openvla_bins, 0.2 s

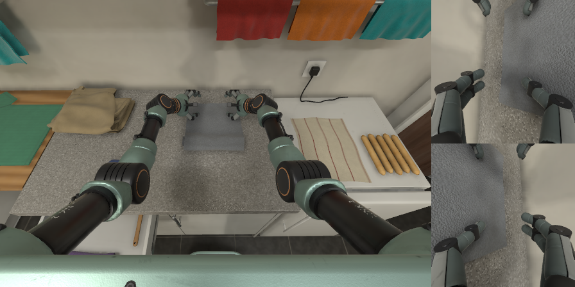R 60 -177 880, -47 -20 86, 0 -97 -23, 62, tips 0 -39 145, 12 39 147, -12 40 147. L -86 -178 879, 47 -20 86, 0 97 23, 64, tips 0 41 145, 12 -40 147, -12 -40 147. Base. Head 0 56. Camera 829, 0 -55 -83

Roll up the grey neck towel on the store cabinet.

128 124 118 122 128 129 144 128 126 128 128 128 128 128 128 128 129 125 119 122 128 128 142 128 129 128 128 128 128 128 128 128 128 128 128 128 128
